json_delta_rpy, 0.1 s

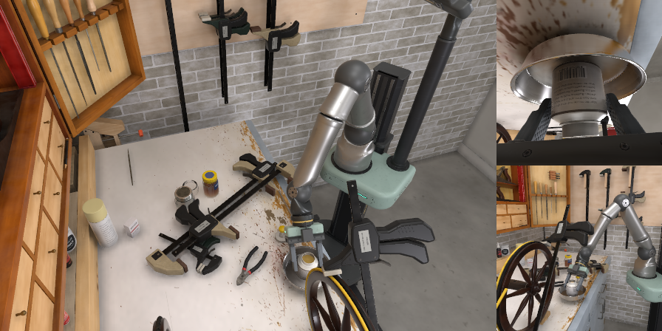R 572 152 59, 46 56 -69, -77 63 0, 67. Base. Camera 1116 402 1012, -54 -49 -69, -67 74 0

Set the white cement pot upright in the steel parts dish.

{"arm": {"position": {"x": -0.1, "y": -0.1, "z": 0.7}, "grip": 0.75}}
